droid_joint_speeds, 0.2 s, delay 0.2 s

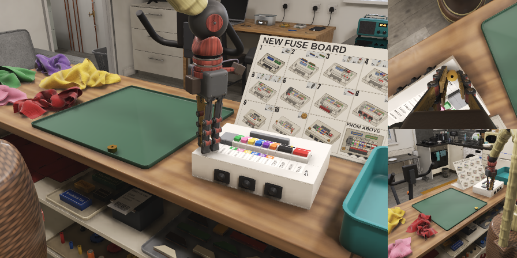R joints 23 13 33 90 0 43 166, 546 -220 88, 0 0 -100, 16 99 0, 23. Torso joints 248. Base. Camera 25 -811 480, 58 70 -42, 77 -63 0

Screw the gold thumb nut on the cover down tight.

[0.00, 0.01, 0.00, -0.01, 0.00, 0.01, -0.02, 0.72, 0.000, 0.000, 0.000, 0.00]
